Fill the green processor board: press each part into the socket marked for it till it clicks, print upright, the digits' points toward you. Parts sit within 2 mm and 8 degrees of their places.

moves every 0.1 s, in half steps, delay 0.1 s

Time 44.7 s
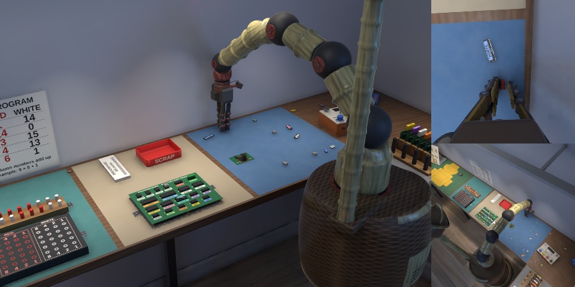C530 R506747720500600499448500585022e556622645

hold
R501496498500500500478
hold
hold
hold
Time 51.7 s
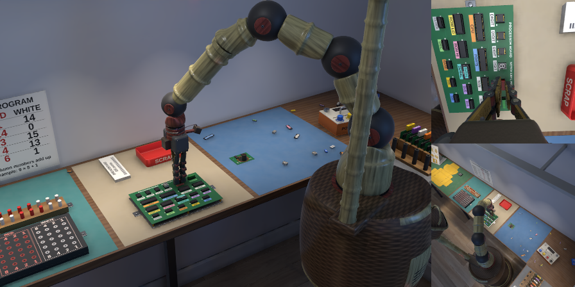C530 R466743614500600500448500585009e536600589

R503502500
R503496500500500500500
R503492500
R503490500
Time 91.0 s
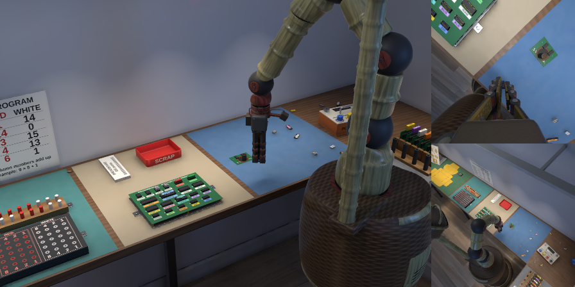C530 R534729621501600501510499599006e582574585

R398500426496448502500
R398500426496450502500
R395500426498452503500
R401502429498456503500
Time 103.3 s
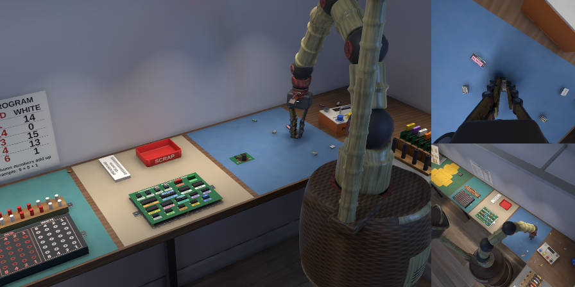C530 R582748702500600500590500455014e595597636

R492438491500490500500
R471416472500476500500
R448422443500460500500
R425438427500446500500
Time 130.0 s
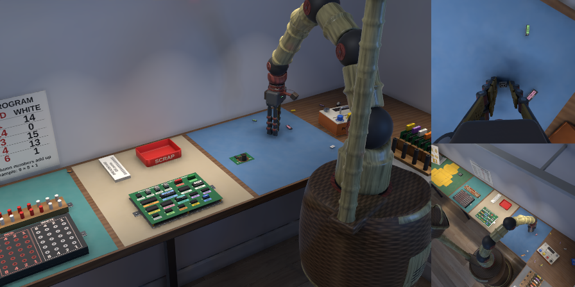C530 R560747711500600500551500586031e584603641

hold
R500496497
hold
hold
hold
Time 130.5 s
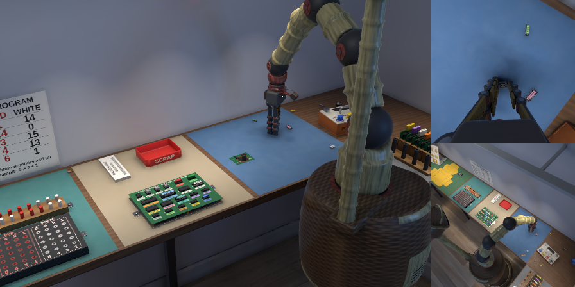C530 R560747711500600500551500586021e584603641

hold
hold
hold
hold
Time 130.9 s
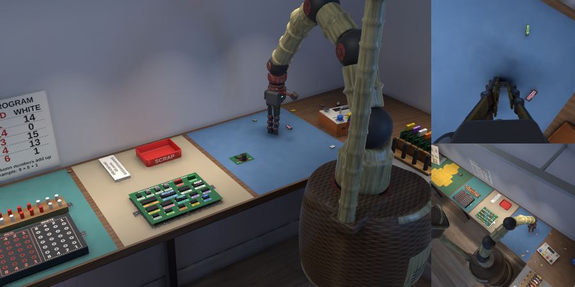C530 R560747711500600500551500586018e584603641

hold
hold
R498466496502502501500
R492436491502506501500
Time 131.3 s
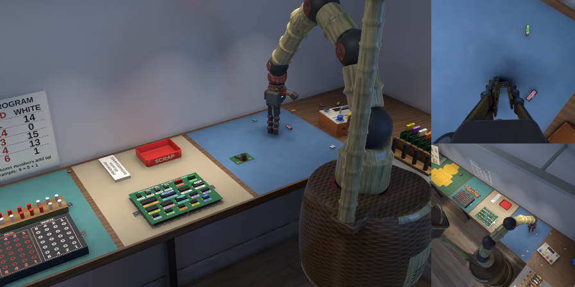C530 R560747711500600500551500586018e584603641

R470414471500516500500
R445420443498526499500
R419438422498534499500
R406460409500538500500
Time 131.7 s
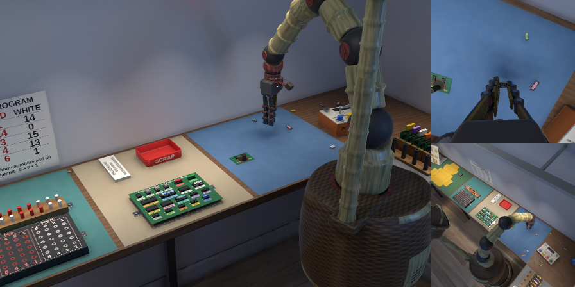C530 R553732704500600501562500578018e583594632

R404482405498540499500
R406490409499542502500
R408496411499544502500
R406498409499546502500
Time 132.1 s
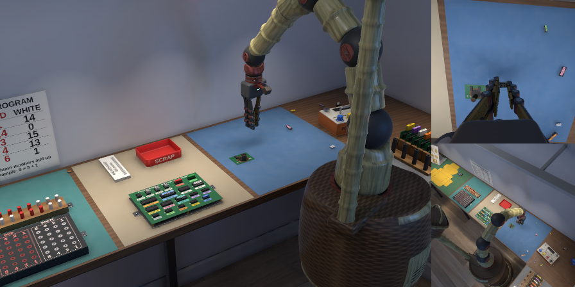C530 R533729686501600501582499558018e576589621

R406498409499548502500
R408498411499548502500
R408498411499550502500
R409498409499552502500
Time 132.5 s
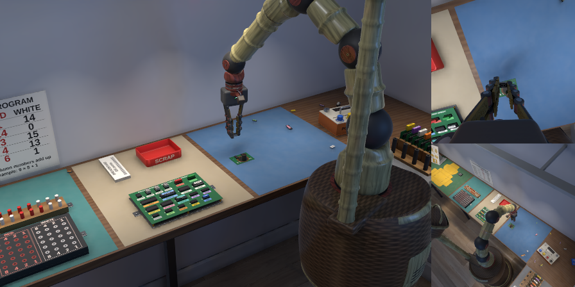C530 R514729669501600501596499528018e567588612

R408498411499552502500
R409498412498552503500
R408498414498550503500
R409496415499550502500
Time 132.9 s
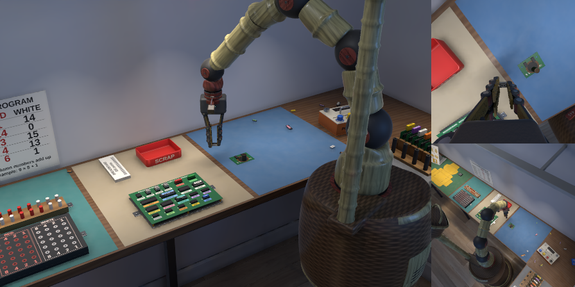C530 R496729651501600500600499492018e558589605

R409496412499550502500
R408498411499552502500
R406498409499550502500
R405496411500548503500
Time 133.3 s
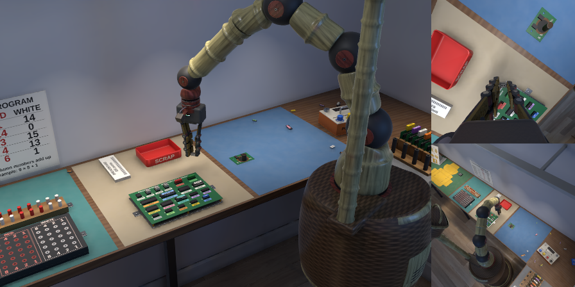C530 R476729634501600500591499458018e549591597

R409496412500546503500
R411498413499544502500
R411498413499542502500
R408498414499538502500
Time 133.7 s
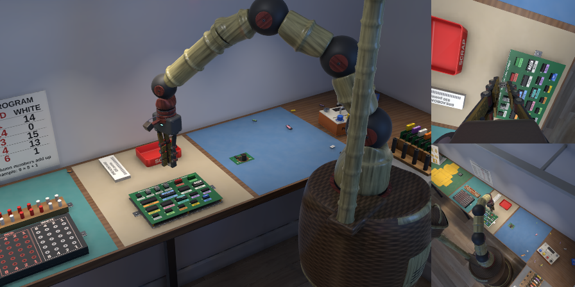C530 R457729616501600500574499432018e539596589

R411502413499534502500
R417508418498530503500
R433520433499522504500
R452528451500514503500
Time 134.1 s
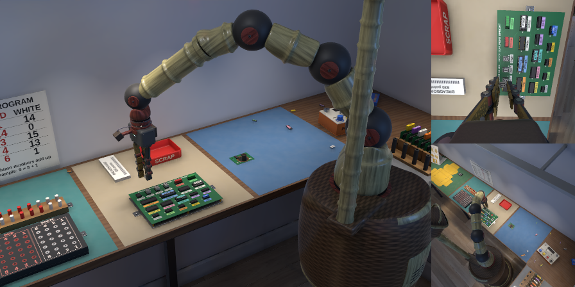C530 R439731599501600500556499417018e528604582

R474534472
R490532490499502502500
R498522499
R504514501
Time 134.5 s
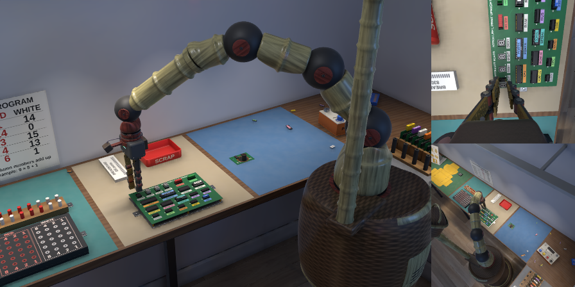C530 R433737594500600500553500415018e522611579

hold
hold
hold
hold
hold
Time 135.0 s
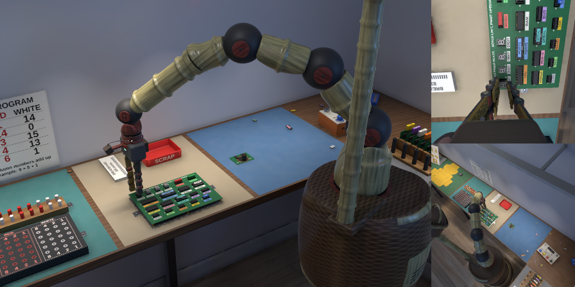C530 R433739594500600500553500415018e521612579

hold
R503496502
R505496504
hold
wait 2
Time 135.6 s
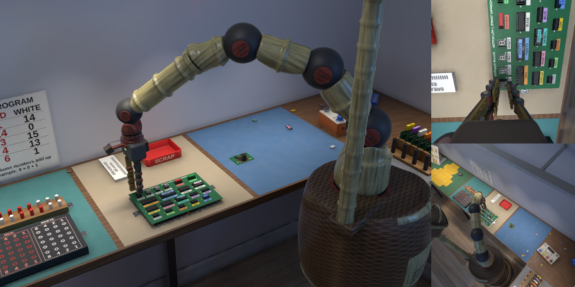C530 R434739595500600500553500415018e521612579

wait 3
R503502500
R504506498502502501500
R504510498
R503506500
R503504500
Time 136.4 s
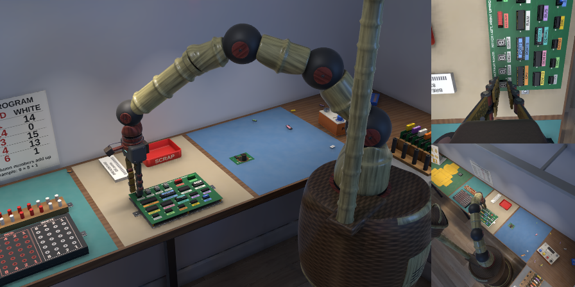C530 R434741594500600501552501415018e521613579

R503504500
R504508501
R504512501
R504520501
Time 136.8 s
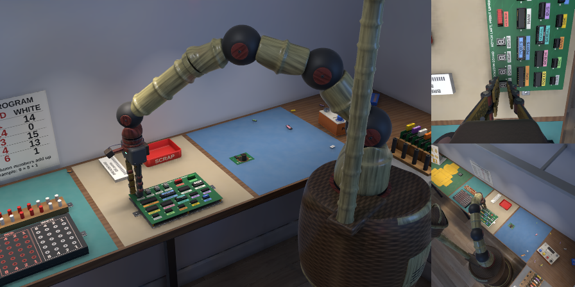C530 R434742594500600501552501415018e520613579

R504528501
R504534501
R504538501
R504526501
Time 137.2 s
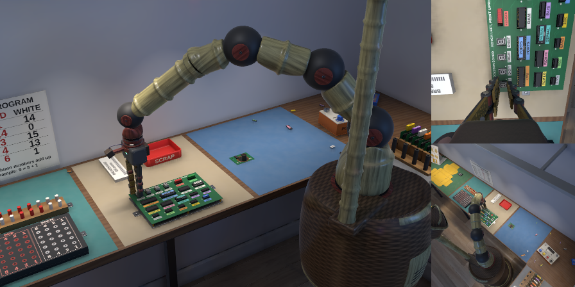C530 R434742594499600500552501415018e519615579

R504514501
R504504501
R504496501
R504492501
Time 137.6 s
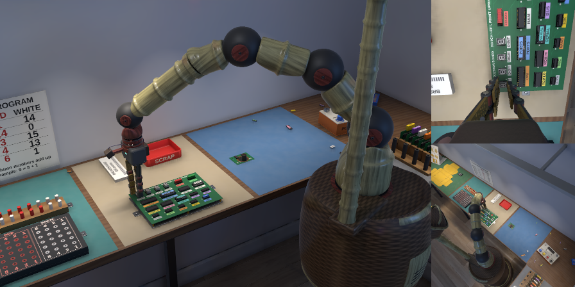C530 R434742594500600500552500415018e519615579

R504490501
hold
hold
R504492501500500500500
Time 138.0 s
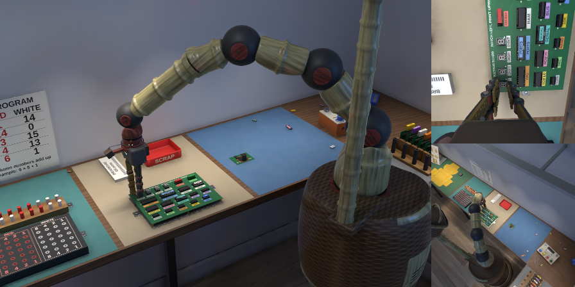C530 R434742594500600500552500415018e520613579

R503494502500500500510
R503496502500500500509
hold
hold
hold
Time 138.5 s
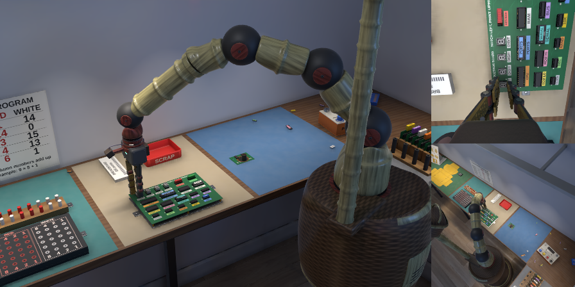C530 R434742594500600500552500415018e520613579

R503496500
R504492498
R508466499
R519438505500502500493
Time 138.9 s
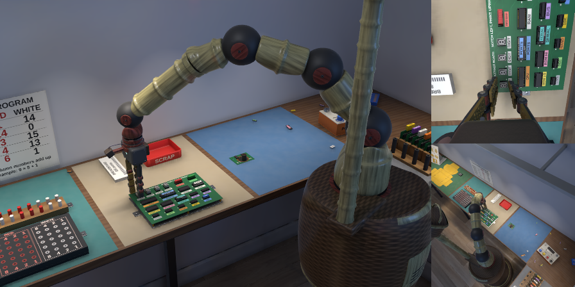C530 R434742595500600500552500415027e520613579

R551426523500506500500
R590440538500510500500
R617462552500514500500
R627480556500516500500
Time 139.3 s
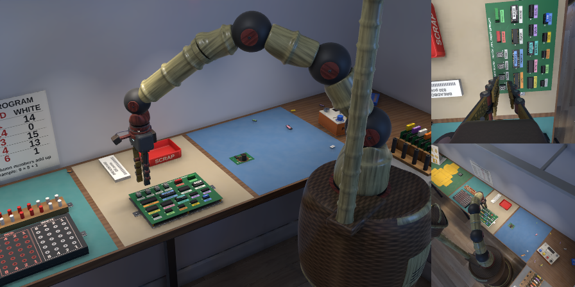C530 R443731598499600500549501413020e530602580

R629494557500516497500
R624498556500516497500
R623498555500518497500
R624498553501518498500
